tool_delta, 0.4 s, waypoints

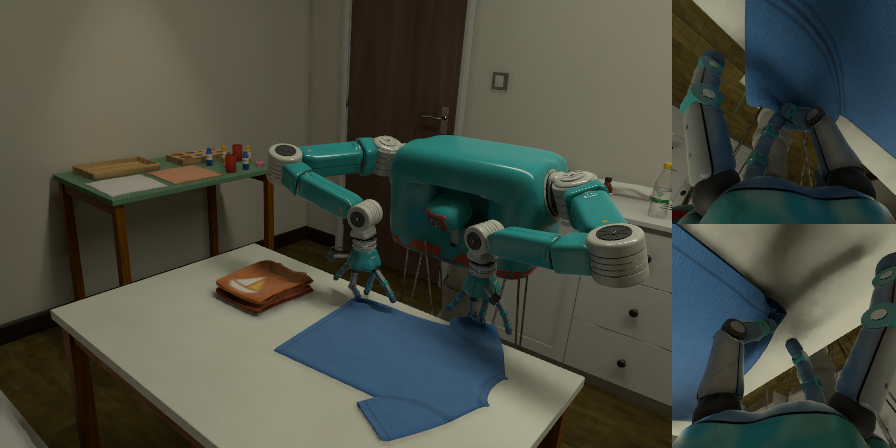R 91 629 1268, 3 100 3, 65 -5 76, 19, tips 0 -20 123, 94 0 110, 0 12 124, -94 0 110. L 359 624 1129, 7 100 6, -65 9 -75, 0, tips 0 6 124, 75 0 122, 0 -7 123, -80 0 121. Base. Camera 655, 1 33 94, 100 -3 0

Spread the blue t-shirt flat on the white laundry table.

R497496494504500497526t500491500i502500498m500517499r498500498 L500500500t500472478i500500500m500536467r496500497 B500500500
